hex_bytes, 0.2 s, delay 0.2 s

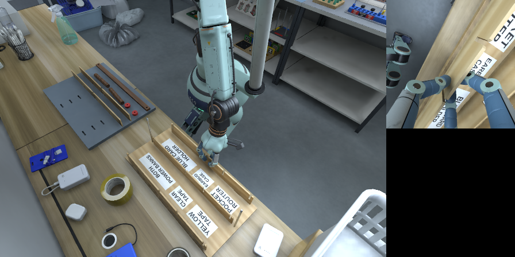R 60 755 460, -12 98 -13, -73 -18 -66, 10, tips 0 -7 146, 14 8 147, -14 8 146. Base. Camera 810, 0 78 63, 100 0 0

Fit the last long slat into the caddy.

8038107FD800800800E718007CD80F81D81C7FD7DB81C803800800800
